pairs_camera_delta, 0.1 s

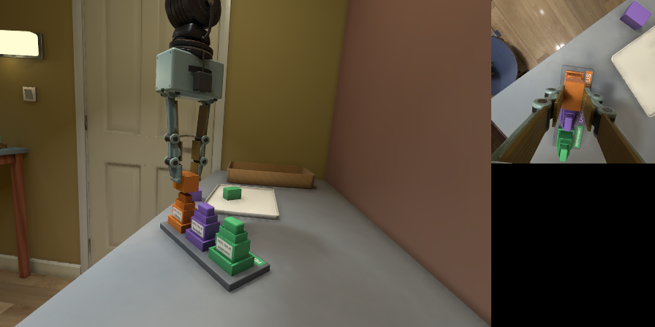R -134 16 519, -8 99 15, 74 -4 67, 34. Base. Camera 252, 8 -99 -15

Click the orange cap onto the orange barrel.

position x=-1 y=+14 z=+2 rotation rx=+0.1 ry=-0.2 rz=+0.0 grip=-10 | base forward=+0 left=+0 turn_left=+0.0
